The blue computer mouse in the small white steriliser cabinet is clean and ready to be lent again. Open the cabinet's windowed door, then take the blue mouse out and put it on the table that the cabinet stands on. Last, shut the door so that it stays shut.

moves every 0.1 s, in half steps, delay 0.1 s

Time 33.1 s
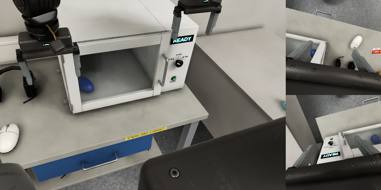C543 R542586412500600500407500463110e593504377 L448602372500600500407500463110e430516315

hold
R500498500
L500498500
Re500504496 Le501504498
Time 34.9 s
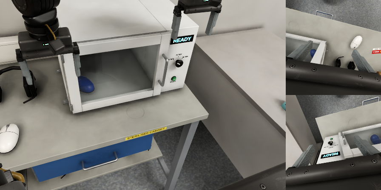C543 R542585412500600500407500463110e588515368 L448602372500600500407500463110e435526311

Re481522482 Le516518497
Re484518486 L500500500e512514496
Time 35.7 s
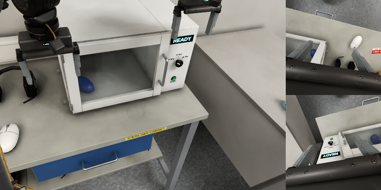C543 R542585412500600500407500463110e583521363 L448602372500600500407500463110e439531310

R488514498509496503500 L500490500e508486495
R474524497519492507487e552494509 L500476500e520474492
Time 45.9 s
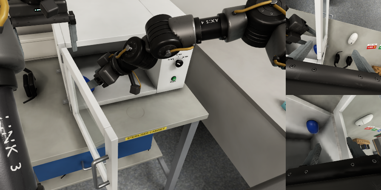C543 R466622395432569526465500406071e572555378 L448582372500600500407500463110e456517307

R476576587504532508505e453576495
R478572583503534503500e440568484
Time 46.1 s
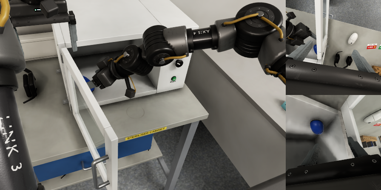C543 R463631405431564534456500410077e569564379 L448582372500600500407500463110e456517307

R480566578501532503500e439566480
R485550558502526501500e453554478
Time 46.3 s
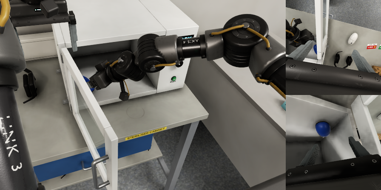C543 R461638413434563542446500416082e564570378 L448582372500600500407500463110e456516307

R490532539502518501500e468538482
R495514519502510501500e478518490
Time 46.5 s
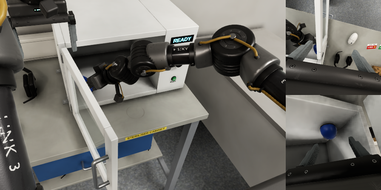C543 R459643420438563547439500421082e559576376 L448582372500600500407500463110e456516307

hold
hold
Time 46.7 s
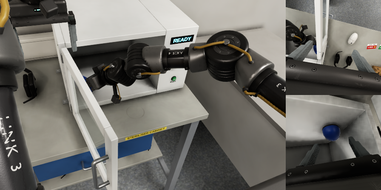C543 R458645422440562550436500423082e557578375 L448582372500600500407500463110e456516307

hold
hold
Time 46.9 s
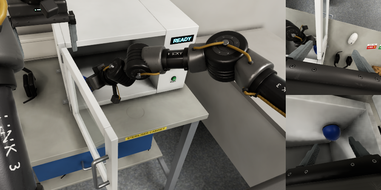C543 R458645422440562551435500424082e557578375 L448582372500600500407500463110e455516307

R495506507
R488514515501500503500
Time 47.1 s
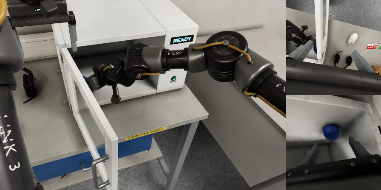C543 R458645422440562551435500424082e557578375 L448582372500600500407500463110e455516307

R477528528504500506500
R466538539506502507500
